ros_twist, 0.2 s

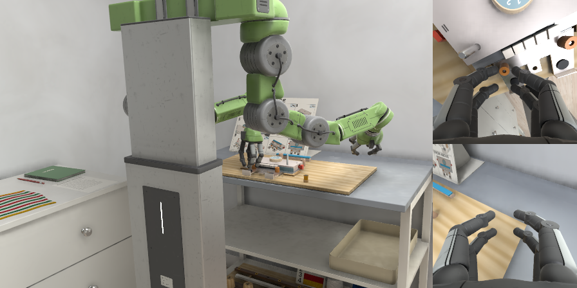R 664 -307 98, 66 39 -64, 50 -86 0, 31, tips 18 -24 146, 18 23 147, -18 23 146, -18 -23 146. L 428 71 50, -8 4 -100, -45 -89 0, 21, tips 18 18 147, 18 -19 146, -18 -19 146, -18 19 146. Base. Camera -973 -782 485, 79 58 -21, 58 -81 -5

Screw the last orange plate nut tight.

right_twist: {linear: {x: -0.002, y: 0.001, z: 0.002}, angular: {x: 0.00, y: 0.00, z: 0.00}}
right_gripper: {position: 0.031}
right_thumb: {thumb_x: 0.000, thumb_y: 0.000, thumb_z: 0.000}
right_index: {index_x: 0.000, index_y: 0.000, index_z: 0.000}
right_middle: {middle_x: 0.000, middle_y: 0.000, middle_z: 0.000}
right_ring: {ring_x: 0.000, ring_y: 0.000, ring_z: 0.000}
left_twist: {linear: {x: -0.002, y: 0.002, z: 0.001}, angular: {x: 0.00, y: 0.00, z: 0.00}}
left_gripper: {position: 0.021}
left_thumb: {thumb_x: 0.000, thumb_y: 0.000, thumb_z: 0.000}
left_index: {index_x: 0.000, index_y: 0.000, index_z: 0.000}
left_middle: {middle_x: 0.000, middle_y: 0.000, middle_z: 0.000}
left_ring: {ring_x: 0.000, ring_y: 0.000, ring_z: 0.000}
cmd_vel: {linear: {x: 0.000, y: 0.000}, angular: {z: 0.00}}
